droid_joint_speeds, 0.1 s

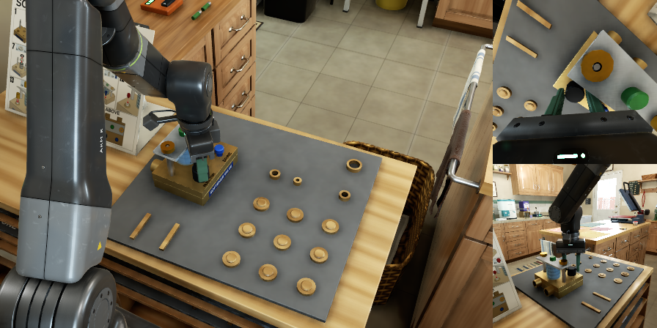R joints -16 42 97 0 41 65, 509 62 912, 0 0 -100, 75 66 0, 41. Torso joints 508. Base. Camera -120 -365 1677, 63 32 -71, 44 -90 -1

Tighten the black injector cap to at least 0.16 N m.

[0.03, -0.03, 0.03, 0.06, -0.07, -0.12, 0.77, 0.000, 0.000, 0.000, 0.00]
